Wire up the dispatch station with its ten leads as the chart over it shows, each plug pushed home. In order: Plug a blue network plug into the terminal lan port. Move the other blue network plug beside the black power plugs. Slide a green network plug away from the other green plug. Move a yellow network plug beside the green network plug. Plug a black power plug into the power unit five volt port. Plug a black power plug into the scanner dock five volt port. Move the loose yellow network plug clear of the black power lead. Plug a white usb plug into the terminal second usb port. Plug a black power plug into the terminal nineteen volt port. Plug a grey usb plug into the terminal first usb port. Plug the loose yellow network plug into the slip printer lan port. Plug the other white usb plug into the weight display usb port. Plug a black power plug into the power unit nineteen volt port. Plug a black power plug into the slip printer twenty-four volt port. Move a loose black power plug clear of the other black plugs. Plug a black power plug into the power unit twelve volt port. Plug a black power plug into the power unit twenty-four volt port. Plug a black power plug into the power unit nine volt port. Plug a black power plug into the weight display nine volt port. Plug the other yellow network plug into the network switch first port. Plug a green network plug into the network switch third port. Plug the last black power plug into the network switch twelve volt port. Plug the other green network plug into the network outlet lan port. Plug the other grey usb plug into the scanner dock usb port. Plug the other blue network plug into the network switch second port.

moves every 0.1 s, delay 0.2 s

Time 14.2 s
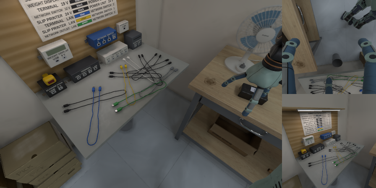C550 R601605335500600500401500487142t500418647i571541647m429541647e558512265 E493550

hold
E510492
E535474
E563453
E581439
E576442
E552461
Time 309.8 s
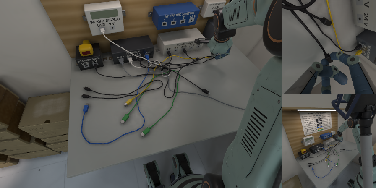C556 R593616384534589531567454558019t500529602i511505645m489495642e554520289 E485556

R504501493499521499500
R504500493500521498500
R504501493500521497500
R504501494501520497500
R507501495501519498500
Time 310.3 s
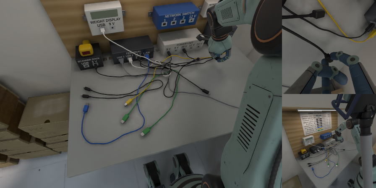C556 R595616380543589515583454531019t500529602i511504645m489495642e553523294 E485556

R510501497500516498500
R514501499500513499500
R516502500500512500500
R517501500500511500500
R518501500500511499500
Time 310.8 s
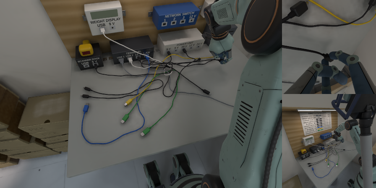C556 R599617377549587500587451501019t500529602i511502644m489495642e555527299 E485556

R518501501500511499500
R515501501500509499500
R510501500500505500500
hold
hold
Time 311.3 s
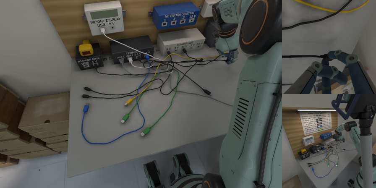C556 R608617377549587490585450483019t500529602i512499644m489496643e559532305 E485556

hold
hold
hold
hold
hold
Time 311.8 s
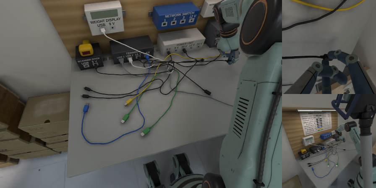C556 R609617377548587489585450480019t500529602i512498644m489496643e559532305 E485556

hold
hold
hold
hold
hold
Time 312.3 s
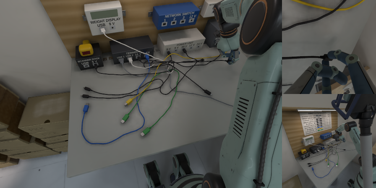C556 R609617377548587489585450480019t500529602i512498644m489497643e559532305 E485556

hold
hold
hold
hold
hold
hold
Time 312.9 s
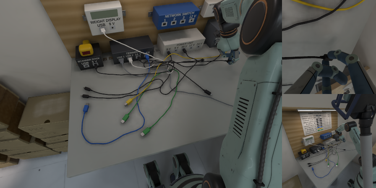C556 R609617377548587489585450480019t500529602i512498644m489497643e559532305 E485556

hold
hold
hold
hold
hold
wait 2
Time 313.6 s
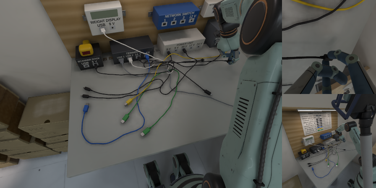C556 R609617377548587489585450480019t500529602i512498644m489497643e559532305 E485556

hold
hold
hold
hold
hold
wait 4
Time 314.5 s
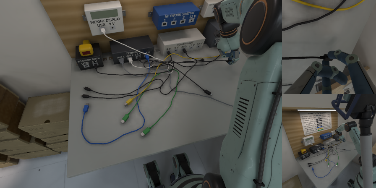C556 R609617377548587489585450480019t500529602i512498644m489497643e559532305 E485556

hold
hold
hold
hold
hold
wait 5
